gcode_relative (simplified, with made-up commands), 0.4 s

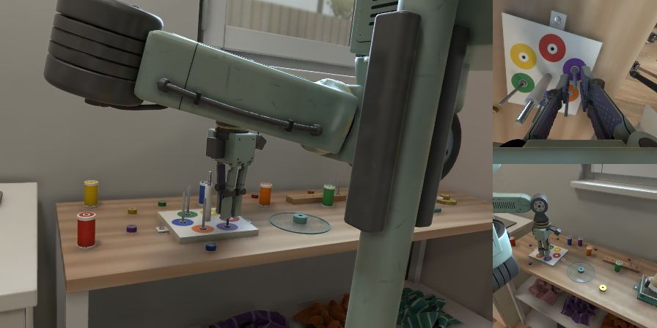R 533 86 56, 0 0 -100, -97 -26 0, 17. Base. Camera -125 406 280, 87 -47 -18, -46 -88 9

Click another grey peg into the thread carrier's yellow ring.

G91 G1 X0.2 Y-0.5 Z17.6 A0.0 B0.0 C0.0 S17.0
